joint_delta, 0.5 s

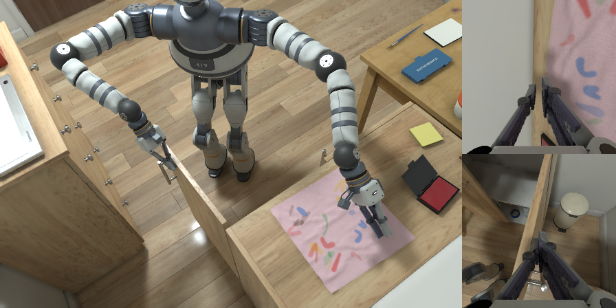R joints 119 37 61 111 78 32 22, 453 -35 798, 32 50 -81, 85 -53 1, 0. L joints 120 55 52 52 66 37 -22, 599 637 867, 58 55 -61, -40 -46 -79, 10. Torso joints 410. Camera 1015 395 1866, -50 -19 -84, -20 97 -10

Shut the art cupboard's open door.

R432382576593264584778500 L735758512886429695568522
